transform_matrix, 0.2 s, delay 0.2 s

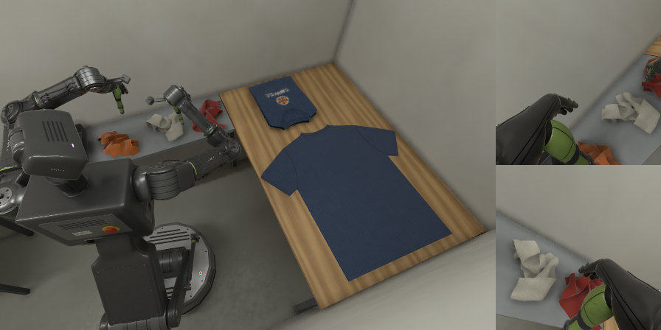R 504 -245 167, -1 -1 -100, 100 0 -1, 96, tips 15 -12 123, 21 106 124, 4 106 125, -13 107 122, -28 104 102. L 491 -29 287, 0 0 -100, -100 0 0, 96, tips 15 12 123, 21 -106 124, 4 -106 125, -13 -107 122, -28 -104 102. Base. Camera -378 -425 1042, 53 -8 -84, -15 -99 -1
right matrix: -0.001 1.000 -0.008 0.504 1.000 0.001 -0.008 -0.245 -0.008 -0.008 -1.000 0.167; gripper: 0.096; thumb: 0.015 -0.012 0.123; index: 0.021 0.106 0.124; middle: 0.004 0.106 0.125; ring: -0.013 0.107 0.122; little: -0.028 0.104 0.102
left matrix: 0.000 -1.000 -0.002 0.491 -1.000 0.000 0.002 -0.029 -0.002 0.002 -1.000 0.287; gripper: 0.096; thumb: 0.015 0.012 0.123; index: 0.021 -0.106 0.124; middle: 0.004 -0.106 0.125; ring: -0.013 -0.107 0.122; little: -0.028 -0.104 0.102
base: 0.000 0.000 0.000

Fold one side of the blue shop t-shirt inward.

right matrix: -0.001 1.000 -0.008 0.504 1.000 0.001 -0.009 -0.245 -0.009 -0.008 -1.000 0.167
left matrix: 0.000 -1.000 0.000 0.491 -1.000 0.000 0.001 -0.029 -0.001 0.000 -1.000 0.287
base: 0.013 -0.027 -0.234
